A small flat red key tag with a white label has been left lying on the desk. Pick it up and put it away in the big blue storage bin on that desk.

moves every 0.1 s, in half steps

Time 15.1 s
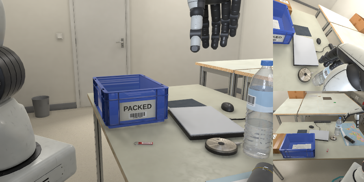C514 R545506402500600500546501589136t521485675i530648677m506649678r482650673l460647646e433429364

hold
Ri499500500m500498500
Ri497500500m500473498r500485502l500497502
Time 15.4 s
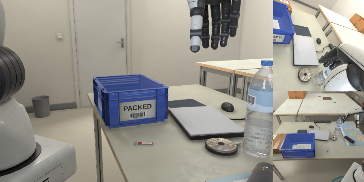C514 R545506402500600500546501589136t521485675i529648677m506648678r482649673l460647646e433429364

R498498499i494500500m501437479r501441491l502469509
Ri493500499m502422446r502416458l509424494
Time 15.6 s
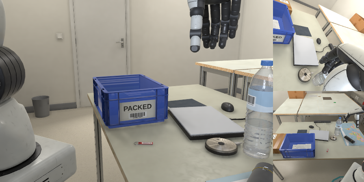C514 R545506402500600499546501589119t521485675i525648677m506601667r483609671l461627653e433429364

Rm503444439r503429424l511413454
R500500500m502477456r501467433l506445432
